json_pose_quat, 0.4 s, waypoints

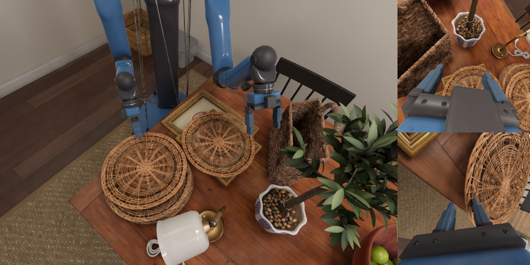R 492 -135 45, 57 12 -81, 80 17 58, 40. L 635 321 256, 60 11 -79, 18 -98 0, 94. Camera 986 5 812, -52 14 -84, 12 99 9
{"right": {"position": [0.492, -0.135, 0.045], "rotation": [0.193, 0.601, 0.739, 0.236], "gripper": 0.040}, "left": {"position": [0.635, 0.321, 0.256], "rotation": [0.028, -0.942, -0.089, -0.323], "gripper": 0.094}}

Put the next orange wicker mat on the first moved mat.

{"right": {"position": [0.481, -0.137, 0.047], "rotation": [0.261, 0.575, 0.706, 0.321]}, "left": {"position": [0.635, 0.320, 0.256]}}
